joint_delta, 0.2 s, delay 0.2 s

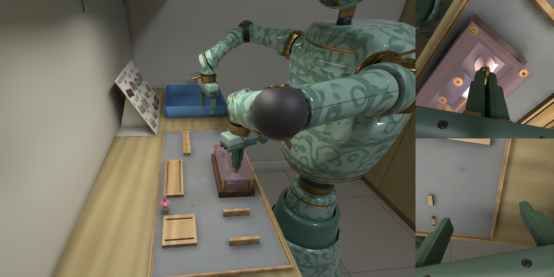R joints 112 68 -123 119 110 -84 54, 399 -334 139, 0 0 -100, 34 -94 0, 88. L joints 96 23 -111 120 104 -86 59, 348 66 105, 0 0 -100, 90 44 0, 3. Torso joints 341. Base. Camera 528 703 570, -11 -86 -49, -99 11 3

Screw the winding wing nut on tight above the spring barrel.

R499500500499500500500500 L466509534497503456019497 B500500500
